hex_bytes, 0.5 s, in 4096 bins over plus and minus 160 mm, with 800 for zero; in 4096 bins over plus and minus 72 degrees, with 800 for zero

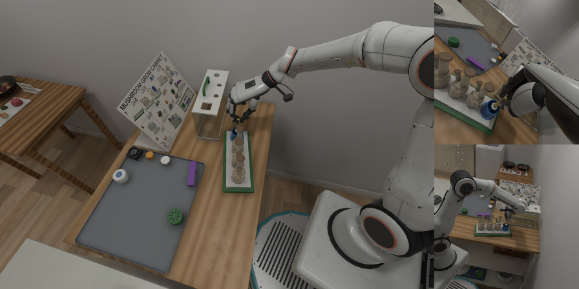R 71 625 561, -10 99 -2, -99 -10 1, 0, tips 22 55 176, 34 78 178, 8 73 177, -15 61 80, -31 59 72. Base. Camera 791, -3 82 57, 100 4 0

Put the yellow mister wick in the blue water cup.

7F87CE9CE7FE810801FFA80080080080080080080E800800800800800800800800800800800
